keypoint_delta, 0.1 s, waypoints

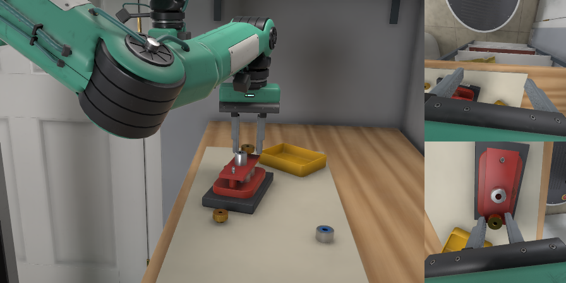R 71 294 863, 0 100 0, -100 0 5, 34. L -89 201 974, 0 100 0, 23 0 97, 110. Camera 382, 0 31 95, 100 -1 0

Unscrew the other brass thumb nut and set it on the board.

R499500500501501501501501500 L500500500500500500500500500
